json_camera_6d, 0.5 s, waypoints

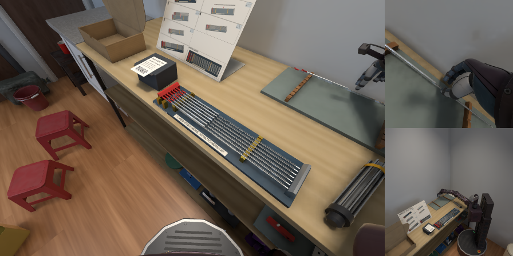R 574 -147 541, 0 61 79, 72 -55 42, 15, tips 13 26 104, 20 53 105, 5 53 105, -8 34 55, -18 33 50. Base. Head 2 52. Camera 1146, 0 -62 -79
{"arm": {"position": [0.574, -0.147, 0.541], "rotation": [-0.693, -0.567, 0.446, 0.721, -0.549, 0.424], "gripper": 0.015, "thumb": [0.013, 0.026, 0.104], "index": [0.020, 0.053, 0.105], "middle": [0.005, 0.053, 0.105], "ring": [-0.008, 0.034, 0.055], "little": [-0.018, 0.033, 0.050]}, "base": [0.000, 0.000, 0.000], "head": [0.035, 0.907]}

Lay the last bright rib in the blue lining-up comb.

{"arm": {"position": [0.574, -0.132, 0.561], "rotation": [-0.693, -0.567, 0.445, 0.721, -0.548, 0.424], "gripper": 0.015, "thumb": [0.013, 0.025, 0.104], "index": [0.020, 0.053, 0.105], "middle": [0.005, 0.053, 0.105], "ring": [-0.008, 0.034, 0.055], "little": [-0.017, 0.033, 0.049]}, "base": [0.000, 0.000, 0.000], "head": [0.035, 0.907]}
